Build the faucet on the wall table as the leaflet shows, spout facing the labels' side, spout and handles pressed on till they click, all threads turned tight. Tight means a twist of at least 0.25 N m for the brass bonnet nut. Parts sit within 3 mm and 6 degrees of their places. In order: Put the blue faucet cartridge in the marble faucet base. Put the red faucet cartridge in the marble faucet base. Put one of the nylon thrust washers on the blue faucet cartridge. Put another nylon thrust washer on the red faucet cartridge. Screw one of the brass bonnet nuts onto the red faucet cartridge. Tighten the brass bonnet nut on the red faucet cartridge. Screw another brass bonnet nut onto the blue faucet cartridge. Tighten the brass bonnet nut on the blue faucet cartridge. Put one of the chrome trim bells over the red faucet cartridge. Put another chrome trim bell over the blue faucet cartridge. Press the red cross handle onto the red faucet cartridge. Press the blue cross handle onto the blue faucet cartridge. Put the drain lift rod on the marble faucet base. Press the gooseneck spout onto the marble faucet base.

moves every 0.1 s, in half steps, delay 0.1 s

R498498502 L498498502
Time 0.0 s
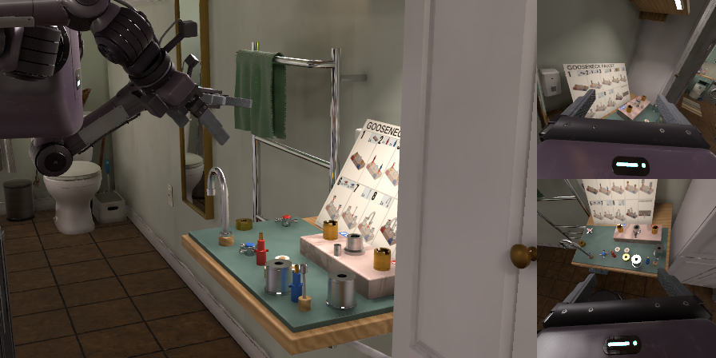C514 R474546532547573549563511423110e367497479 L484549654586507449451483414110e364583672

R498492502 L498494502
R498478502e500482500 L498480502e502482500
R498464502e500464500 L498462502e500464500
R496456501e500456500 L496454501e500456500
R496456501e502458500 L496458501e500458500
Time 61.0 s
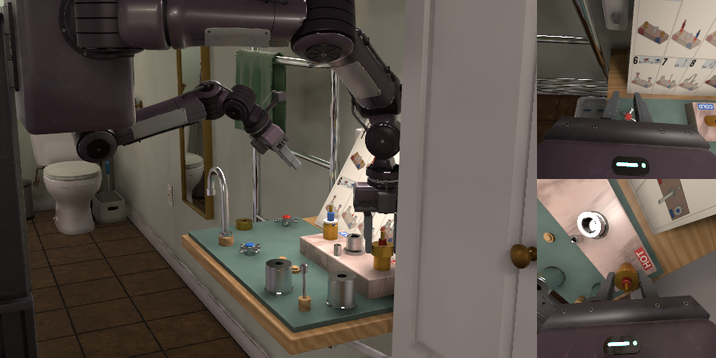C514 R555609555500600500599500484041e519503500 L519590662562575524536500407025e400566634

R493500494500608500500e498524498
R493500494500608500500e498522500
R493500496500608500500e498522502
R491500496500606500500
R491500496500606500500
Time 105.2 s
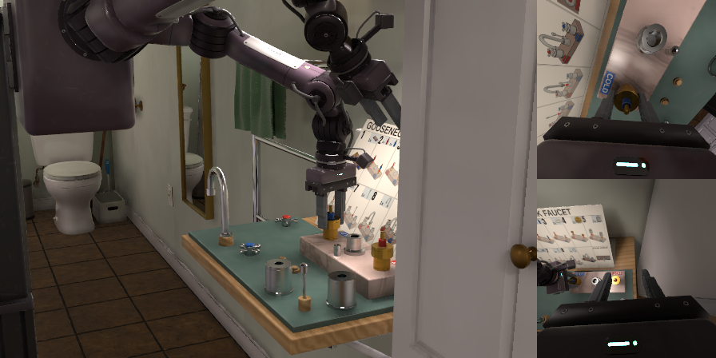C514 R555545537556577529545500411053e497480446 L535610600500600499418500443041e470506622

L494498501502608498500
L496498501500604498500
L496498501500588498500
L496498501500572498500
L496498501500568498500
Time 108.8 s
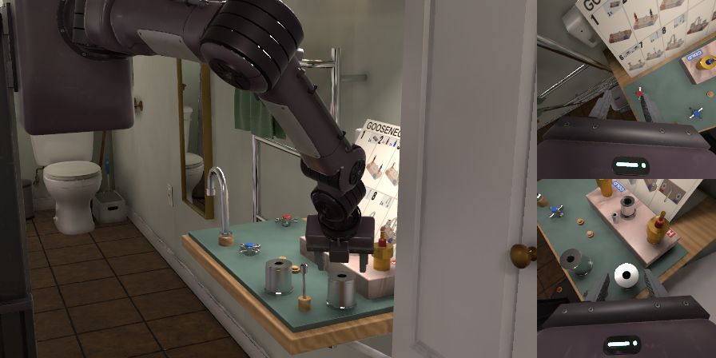C514 R533608535511578562598500483062e495506442 L514561658542588523493528404053e418482670

L464442597479446463500
L466446587481452465500
L474458566485464472500
L481472543489476482500
L492484521494488491500
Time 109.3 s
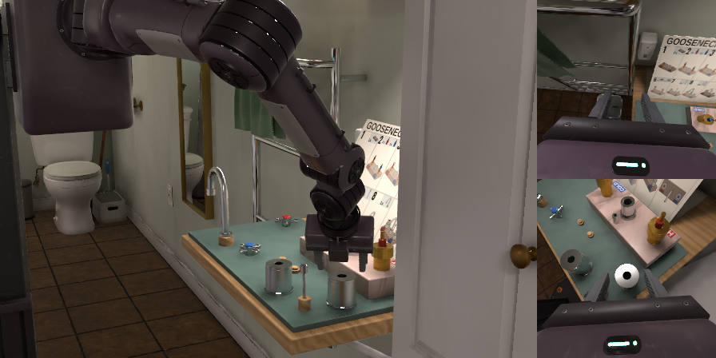C514 R533608535511578562598500482062e495506442 L504547683557576531544504410053e392490674

hold
hold
hold
hold
hold
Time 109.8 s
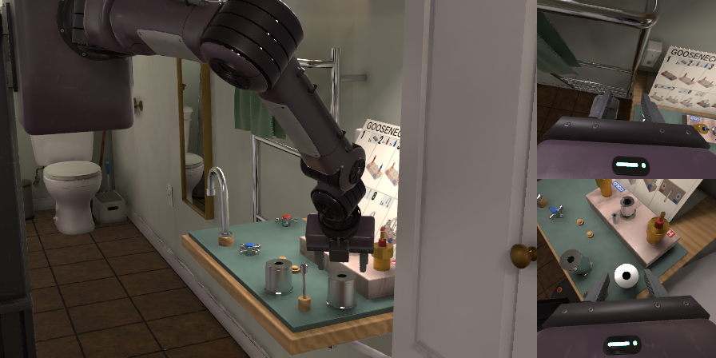C514 R534608535511578562598500482062e495506442 L504545686558575532549500413053e389491674

hold
hold
L498500498
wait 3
R498514502
R499532506500498500500
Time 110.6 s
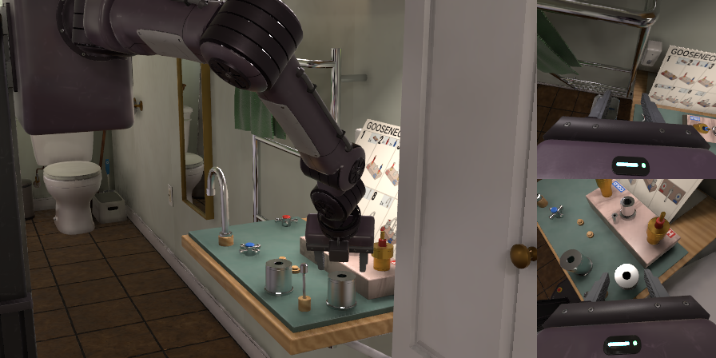C514 R534609535511578562598500482062e496506442 L504545685558575532549500413053e389491674

R500538508
R500536508
R499532506
R497524504
R497512504
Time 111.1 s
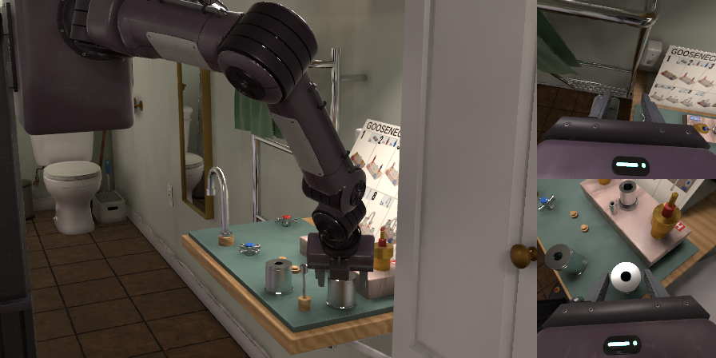C514 R534619538510578562599500483062e500510448 L504545686558575532549500413053e389491674

hold
hold
R498498498500500500477
hold
hold
hold
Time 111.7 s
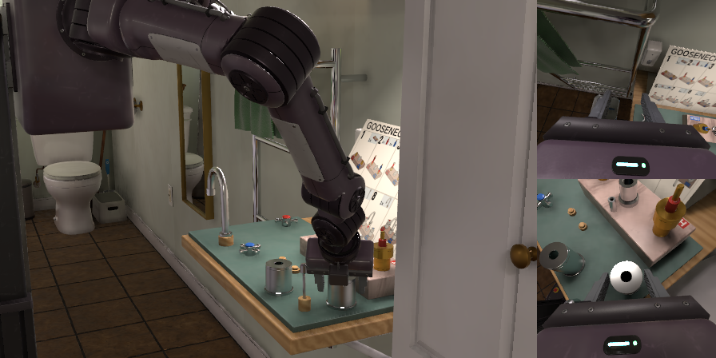C514 R534620538510578562599500483062e501511448 L504545686558575532549500413053e389491674

hold
R498500500
hold
hold
R498478500
R498450500
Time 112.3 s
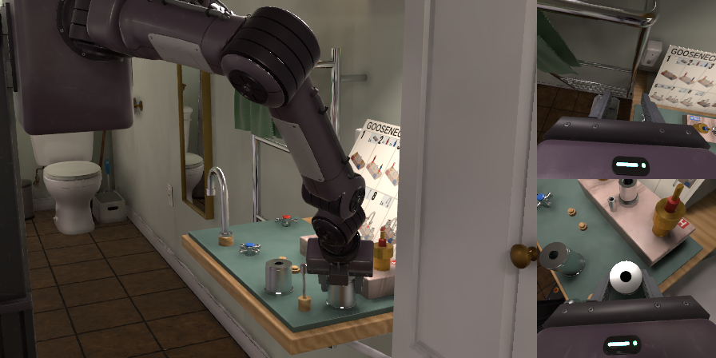C514 R534619538510578562599500483049e501511448 L504545685558575532549500413053e389491674

R500420498
R500400500
R505396505500506500500
R514404513500514500500
R533428529500530500500
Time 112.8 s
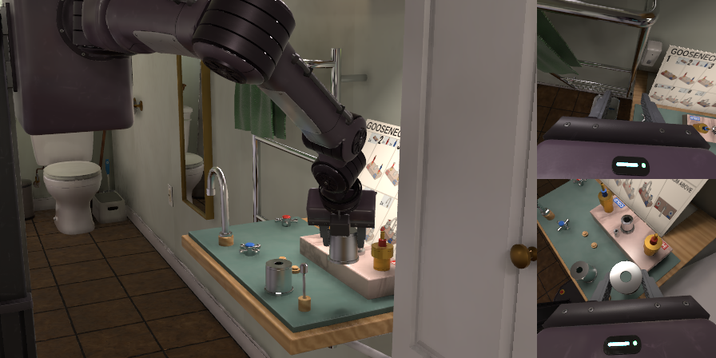C514 R535596539513578561598500480049e493504440 L504545685558575532549500413053e389491674

R550454545500544500500e535490530
R561470553500552500500e552492547
R565476554500556500500e559494561 L498498500
R557486548500554500500
R547494538500546498500 L496498497500500498500
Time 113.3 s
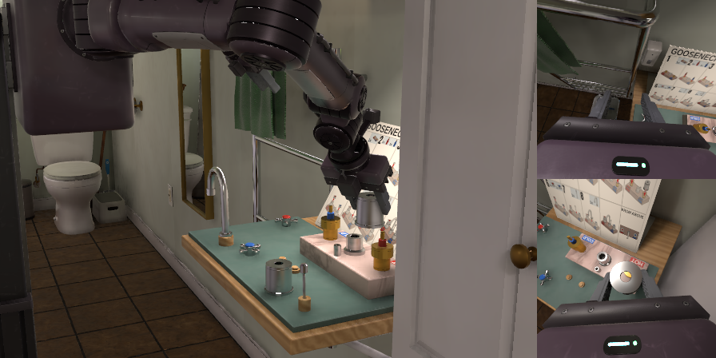C514 R550585552538578550579500439049e502501448 L504545686558575532549500413053e389491674

R526510522500528498500 L496498497
R509522508500512498500
R502516498
R499506496
hold
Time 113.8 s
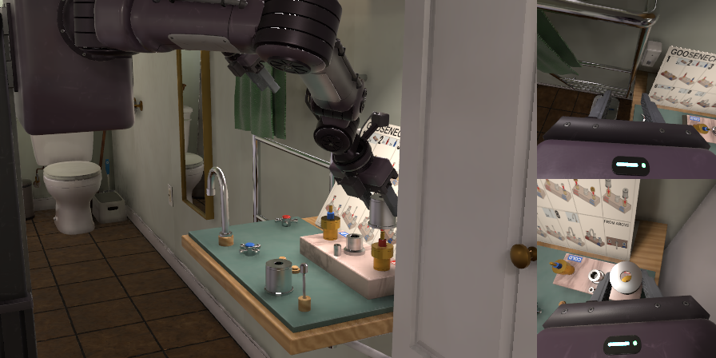C514 R556588556547578542567500426049e509503458 L504545685558575532549500413053e389492674

hold
R499516496
R499534494502500502500
R499542496
R498540498
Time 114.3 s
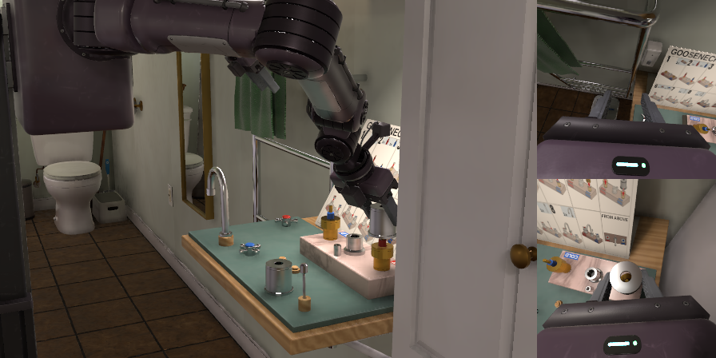C514 R556594555546578542567501426049e509505458 L504545686558575532549499413053e389492674

R498534498
R496528499
R496526497
R498522498
R498512498
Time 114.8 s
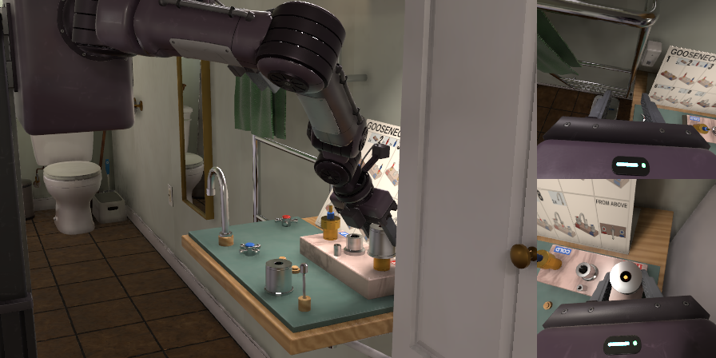C514 R556603555546578542567501426049e510509461 L504545686558575532549500413053e389492674

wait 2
R498498500
R498502500
R498506500498500498500
R498508500
R498508500
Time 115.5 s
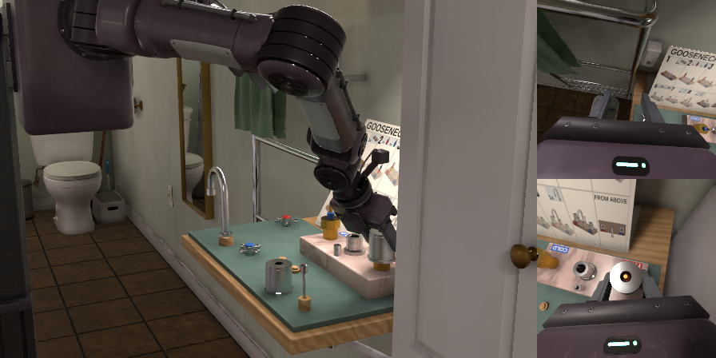C514 R556605556547578542567500426049e510510462 L504545685558575532549500413053e389492674

R498508498e505502513
R498510498e506500511
R498508498
R496508497
R496508497
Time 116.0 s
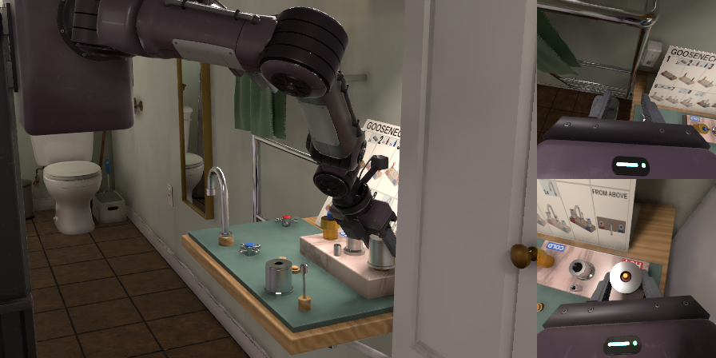C514 R556608556547578542567500426049e511511464 L504545686558575532549500413053e389492674

R498508498
hold
R498500498
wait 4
R500500498
hold
hold
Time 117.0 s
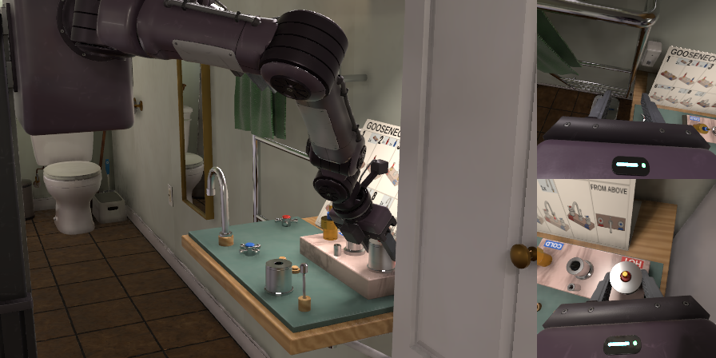C514 R556610556547578542567500426049e511511464 L504545685558575532549500413053e389492674

hold
R500500498500502500512
hold
hold
hold
hold
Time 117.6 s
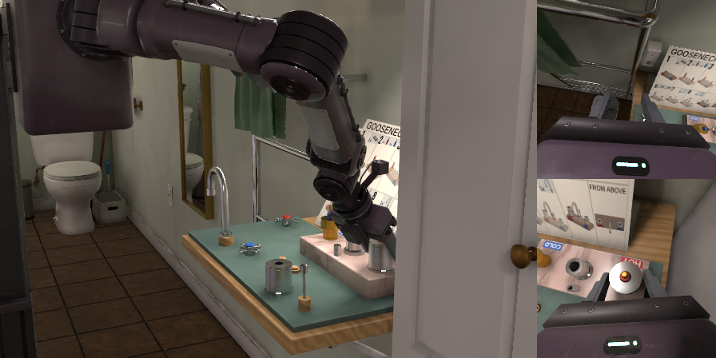C514 R556610556547578541566500425061e511512464 L504545686558575532549500413053e389492674

hold
R496498499
hold
hold
hold
R498478498 L499508477500504500500e508490500
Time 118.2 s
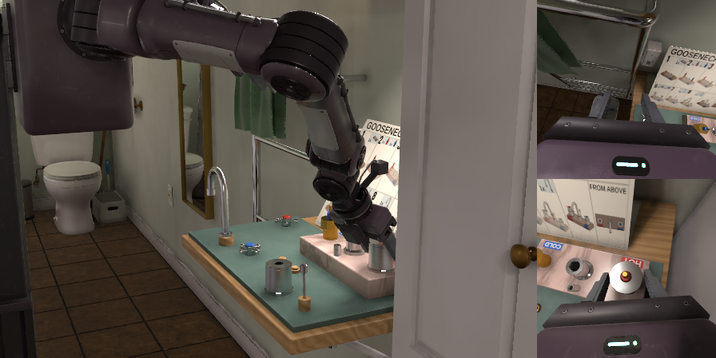C514 R556610556547578541566500425061e511512464 L504545686558575532549500413053e389492674

R498452498 L498520451500510500503
R497424495 L499530426502516500500
R493404493 L499542406500518500504
R484398476500506500500 L500548392500522500500
R474398458500514502500e475460454 L500552388500524500506
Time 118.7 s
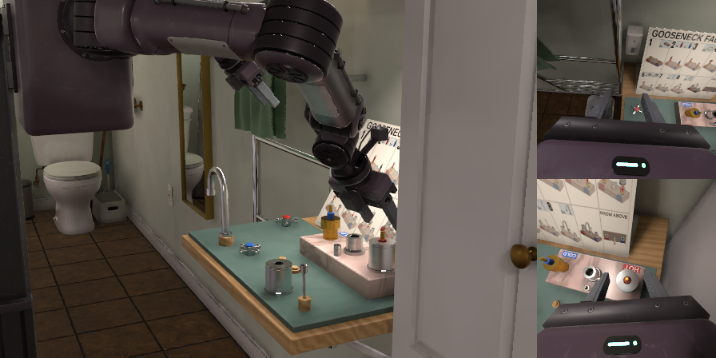C514 R555592555547578541566500425061e509506458 L504554667562575525537500407057e389492674

R467398450500516502500e470460455 L501552386500524500500
R465398450498516502500 L499552385500524500500
R466400448498516502500 L498552387500524500500
R467400450498516502500 L498552389500524500503
R469406453497514504500 L498552387500524500500e573506494
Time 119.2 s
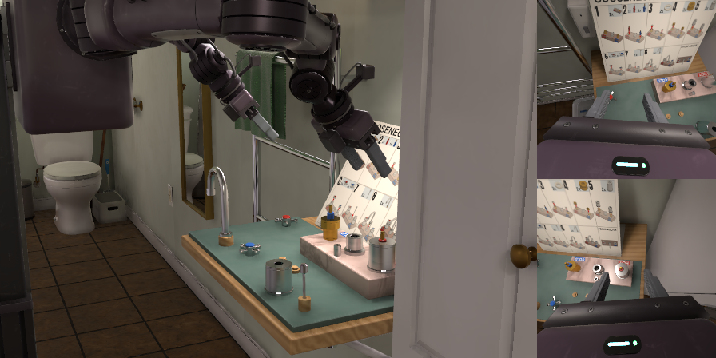C514 R546563541552578534554500416061e499496445 L504569636565575510515501401063e400493674

R472416458497514504500 L498552387498524500500e583508492
R478436467500512502500 L498552389498522500500
R484456478500508500500 L498552387500522500504
R490478490 L498552387500524500500
L498552389500524500500
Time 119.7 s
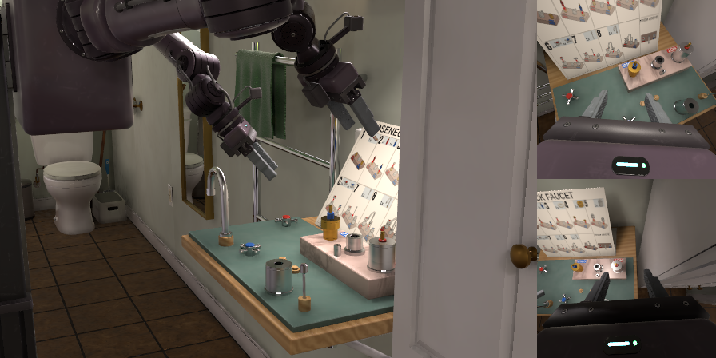C514 R540546532554579528546500411061e493492440 L505584604566575496493501400067e422497671

R498498500 L496552389500524500500e586534456
L496550389498524500504
L496550389498524500500
L496552391500524500500
L496548397500522500500
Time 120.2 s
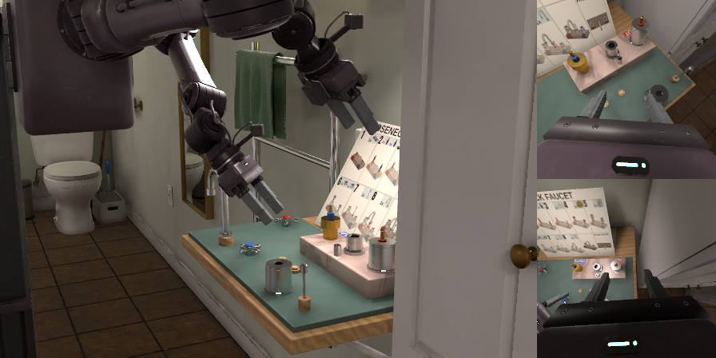C514 R541546532554579528546500411061e493492440 L505599573563575480470500405071e445508658

L496544407500520500500
L496532430500516500500e537524448
L495520456500510500500
L496508479498506500500
L497502495498502500500
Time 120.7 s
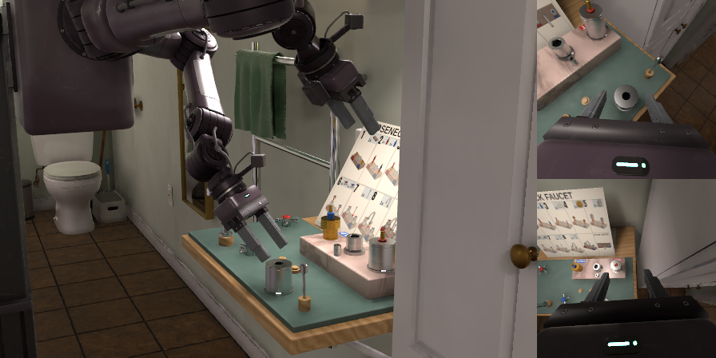C514 R541546532554579528546500411061e494492440 L504608553559576472456501410071e458517643

hold
hold
hold
hold
L498498502
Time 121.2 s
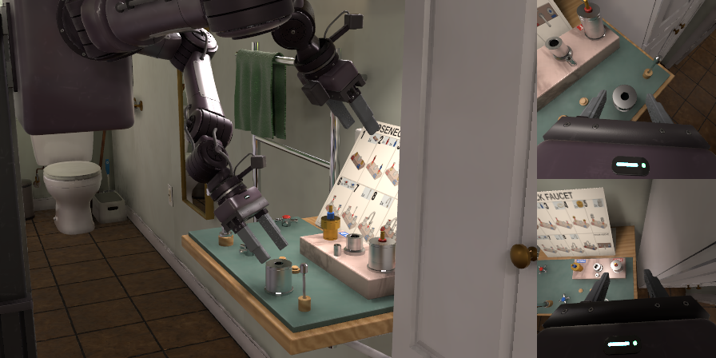C514 R541546532554579528546500411061e494492440 L504608553559575471456500410071e458517642

R495498503 L499498504
hold
hold
hold
R498498502
L500508500
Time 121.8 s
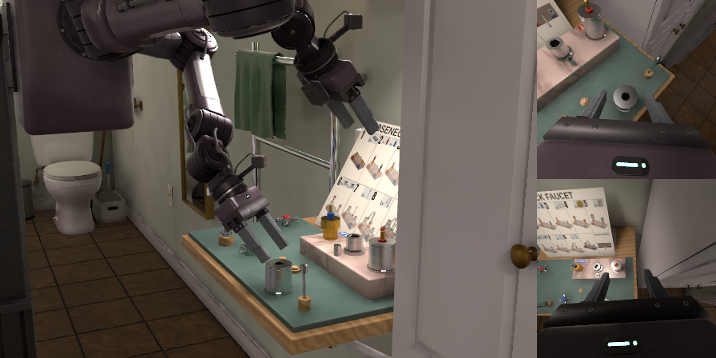C514 R540546532554579528546500411061e494492441 L505608553559575471456500410071e458517643

L502522498
L504532499
L506534499
L506532499
L503530496
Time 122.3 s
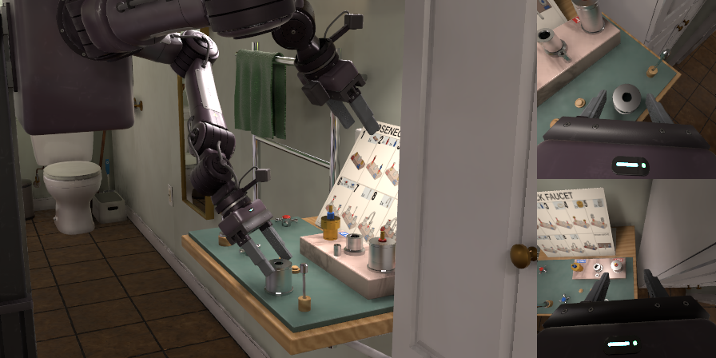C514 R541546532554579528546500411061e494492441 L507616553559576471456500410071e458520640

L502518498
L500506500
hold
hold
L496500501500500500468
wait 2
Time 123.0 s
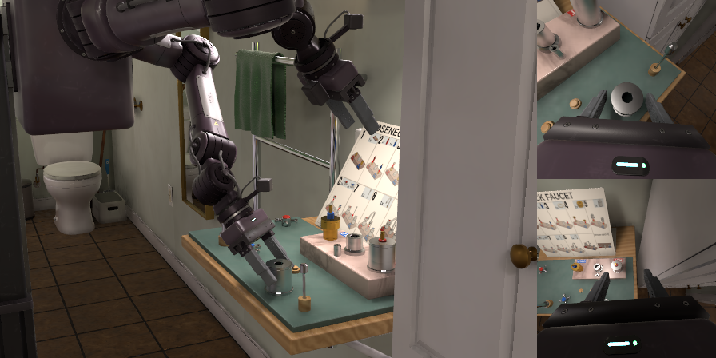C514 R541546532554579528546500411061e494492441 L507620552559575471456500410071e459523638

hold
hold
hold
hold
hold
L500480502
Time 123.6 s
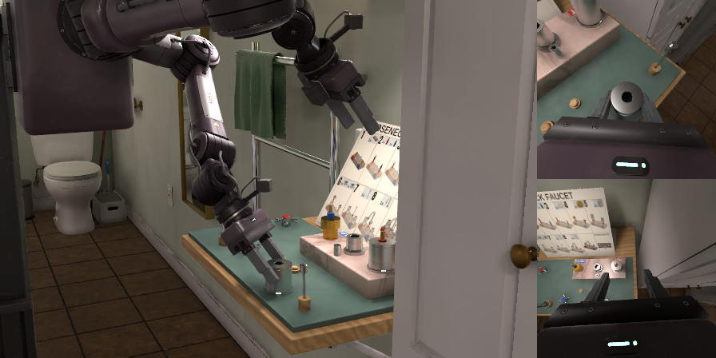C514 R541546532554579528546500411061e494492441 L507620552559576471456500410049e459523638

L502460509
L518448532500496500500
L533446558500492500500
L542444574500490500500
L547440581500490498500e477450542
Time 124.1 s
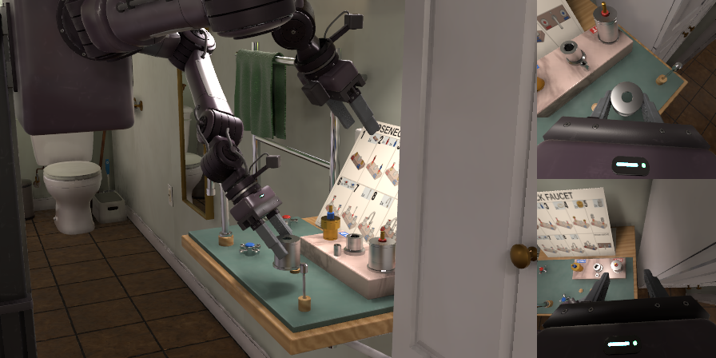C514 R541546532554579528546500411061e494492441 L513608561560576474460500408049e457517644

L547438581500490500500e476450536
L547438581500490500500e472454535
L547440581500490500500e472460529
L547440579500490500500e476460528
R496498501 L545442581500490500500
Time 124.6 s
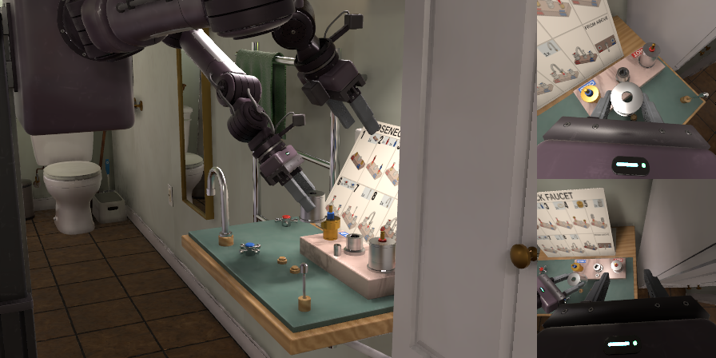C514 R541545532554579528546500411061e494492441 L526592584562576480469500405049e449503655

L544448576500490498500
L533476560500492498500
L522504541500494500500
L510522520
L503526507
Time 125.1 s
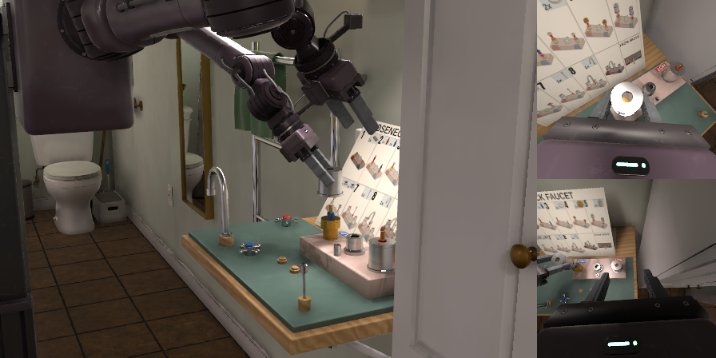C514 R541545532554579528546500411061e494492440 L536586600563576484476500403049e444499660

L498518502
hold
hold
hold
hold
L496516501
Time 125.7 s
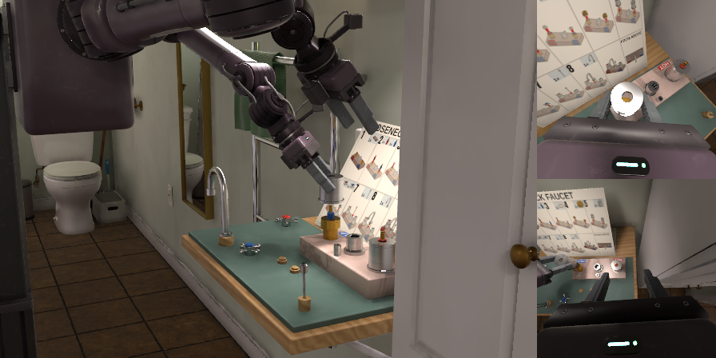C514 R540545532554579528546500411061e494492440 L536589600564576484476500403049e444500659

L495536503
L495542503
L498538502
L498534500
L496528499
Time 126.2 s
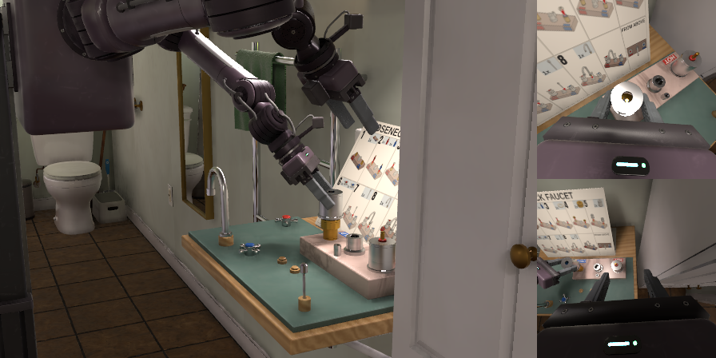C514 R541546532554579528546500411061e494492440 L536598600563576484476500403049e445505658

L496524501e510510490
L496520501
L498512502
hold
hold
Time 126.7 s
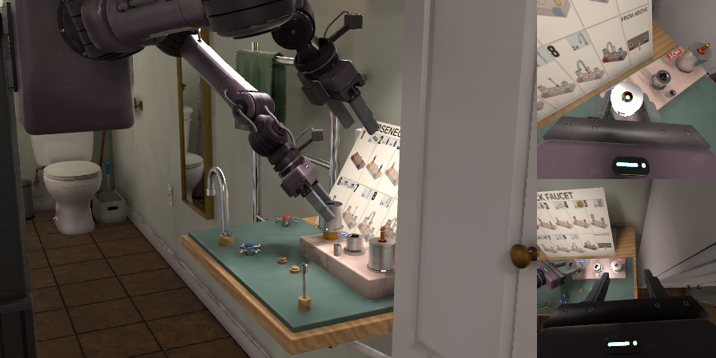C514 R541545532554579528546500411061e494492440 L536604600564576484476500403049e447508657

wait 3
L496502499500498500500
L496506499
L496508499
L498508502
L498508502
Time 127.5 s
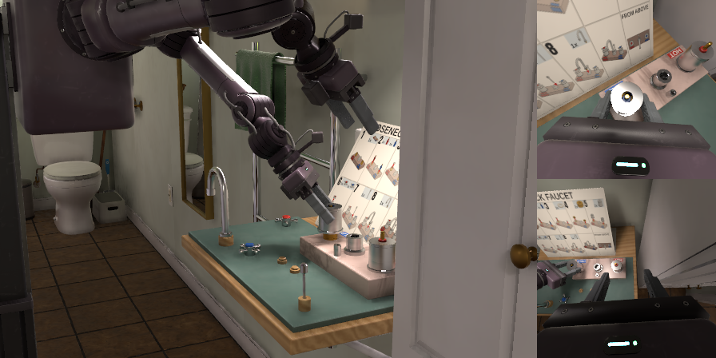C514 R541546532554579528546500411061e494492440 L536605600564576485476500403049e447509656

L498508502
L498508502
L496508499
L496508499
L498508502
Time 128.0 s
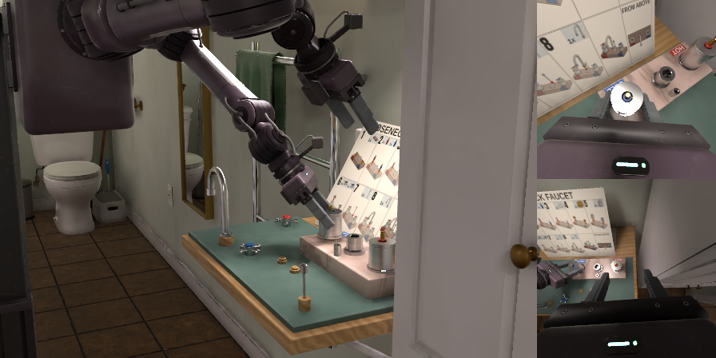C514 R541545532554579528546500411061e494492440 L536608600564576485476500403049e448511655

L498504502
hold
hold
L498498502500500500512
hold
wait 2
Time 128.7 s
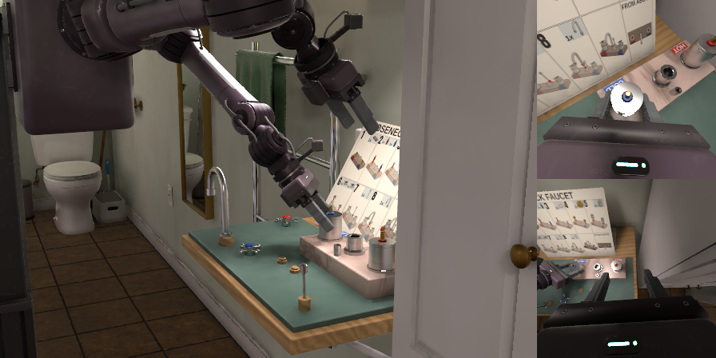C514 R541545532554579528546500411061e494492440 L536610600563576485476500403049e448512655

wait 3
L496500499
hold
hold
L498498502
R496502499 L498494502
R492518490500502502500 L498476502
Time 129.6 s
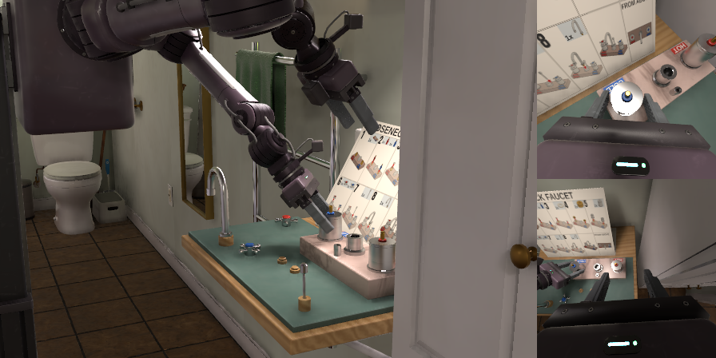C514 R541545532554579528546500411061e494492440 L536610600563576485476500403061e448512655

R486542479500504502500 L498454500
R481570463498506502500 L498428500
R475592452498508502500 L494414507500498502497
R474602448500510502500 L485442532499486504500
R472606445500510502500 L473486562499472504500e475486521
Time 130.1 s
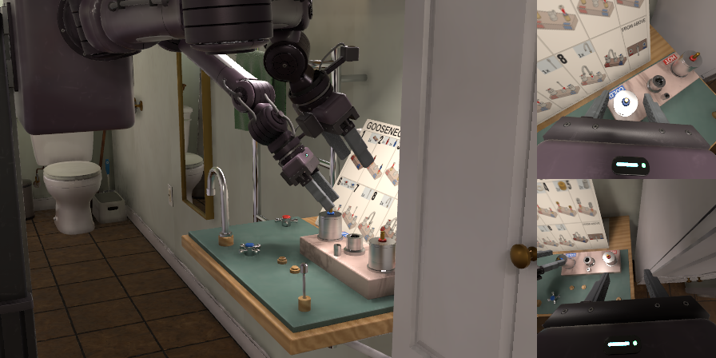C514 R537561525554581524541500409061e487498435 L536595601563576485477500403061e445504659

R474602448500510502500 L464520587499462506496e471502523
R477592454500510502500 L459540602498454508493e469516522
R481570463498508502500 L456548605498452508500e472520517
R487548475 L454550605498452508497e475520513
R493524486500502500500 L454548605498452508500
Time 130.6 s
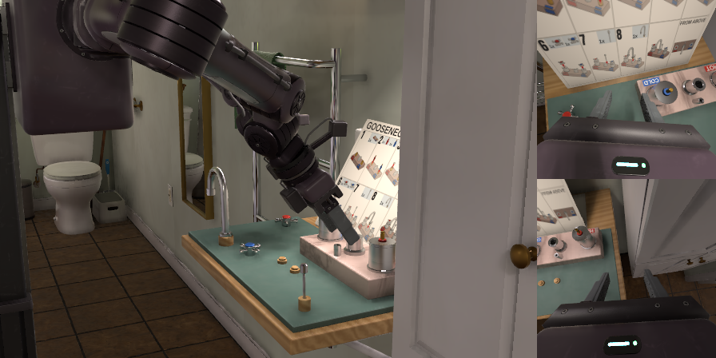C514 R531587511554582518532500405061e475502428 L527600624560580507514498401051e436505664

L455546601499454506497
L456544595499456506500
L458538585501460506500
L469528563501470506500
L479518543499480504500
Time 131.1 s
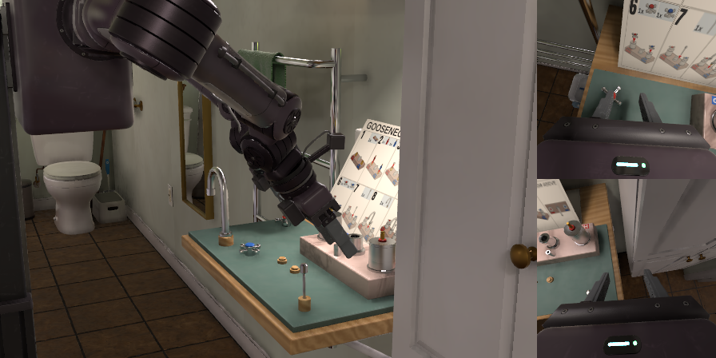C514 R531590509554582518532499405061e474502428 L515613651547583529554499416045e430511667

L490508520
L495502505
hold
hold
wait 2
L502512500500498500500
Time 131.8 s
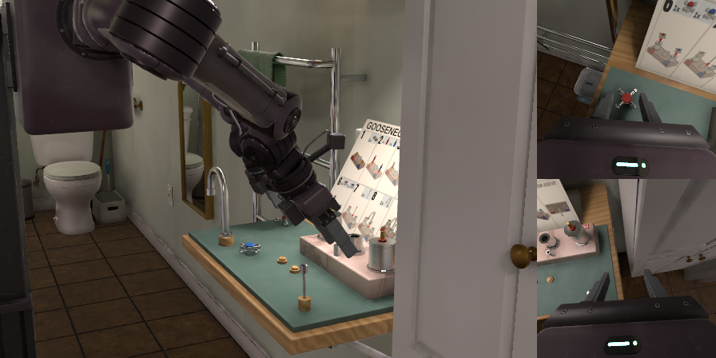C514 R531590509554582518532500405061e474502428 L513616657542584533561500421045e429512667

L506526501
L504530503e521510488
L502526502e517510489
L502512502500500498500
hold
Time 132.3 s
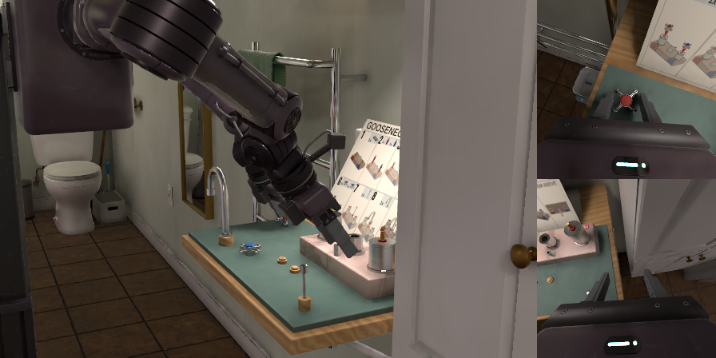C514 R531590509554582518532500405061e474501428 L514622657542584533562500422045e432515665

hold
L496498499500500500460
L498498500500500500460
L500498500500500500460
hold
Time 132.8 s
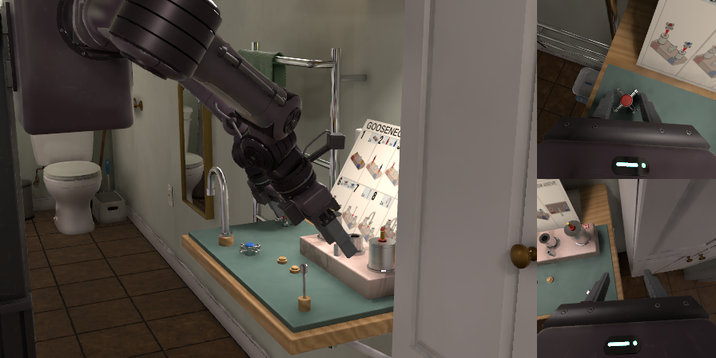C514 R531590509554582518532500405061e474501428 L514622657542584534562500422045e432515665

L498500500500500500460
hold
hold
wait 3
L496476499
L496450499
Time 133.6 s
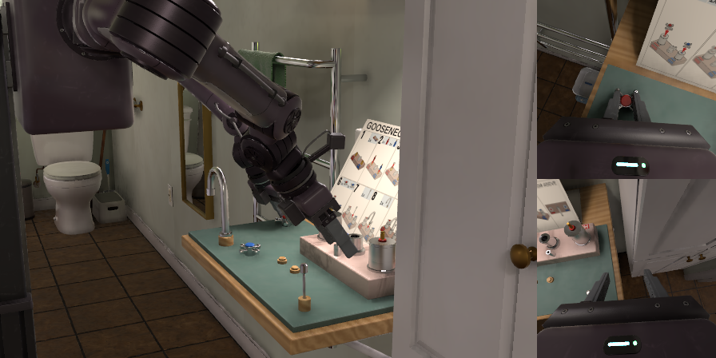C514 R531590509554582518532500405061e474501428 L514622657542584534562500422022e432515665

L500418502
L498400500
L502396488500502500500e490458508
L510406471500508500500e504458499
L527436440502518500500
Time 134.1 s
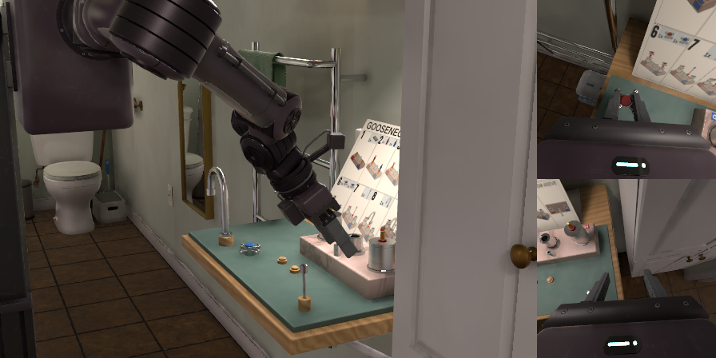C514 R531590510554582518532500405061e474501428 L514601656543584533561500421022e427506669

L539466410502526500500
L546482393500530500500
L548488385498532500500
L546490383498534500500
L544490384500534498500e562498457
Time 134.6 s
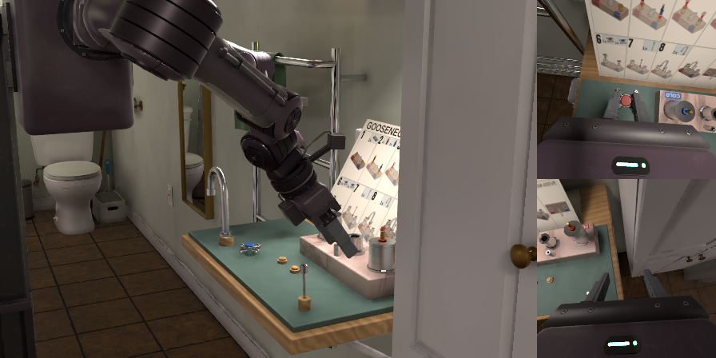C514 R531590509554582518532500405061e474502428 L525591631549584522541500409022e439503663

L544490386500534498500e561494451
L544490386500534500500
L544492384498534500500
L544492386500534500500
L544490386500534500500
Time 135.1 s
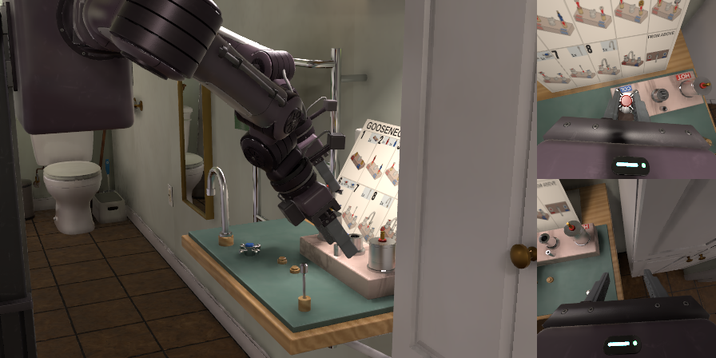C514 R531590509554582518532500405061e474501428 L538589599554584505509500400022e455503649

L544488384498532500500
L542490386498532498500
L541490388500534498500
L537496397500530498500
L530504414498526500500
